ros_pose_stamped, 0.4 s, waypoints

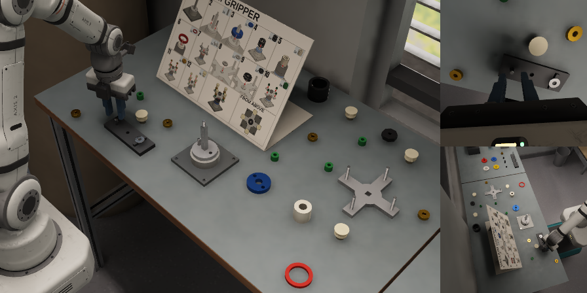R 438 145 57, -1 0 -100, 35 -94 0, 26. Base. Camera -183 -833 1068, 50 49 -71, 70 -72 0
pose: {position: {x: 0.4383, y: 0.1449, z: 0.0568}, orientation: {x: -0.984, y: -0.178, z: 0.006, w: 0.000}}
gripper: {position: 0.0256}
base: {forward: 0.0000, left: 0.0000, turn_left: 0.000}

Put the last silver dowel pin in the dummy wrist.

pose: {position: {x: 0.4390, y: 0.1487, z: 0.0331}, orientation: {x: -0.984, y: -0.179, z: 0.006, w: 0.000}}
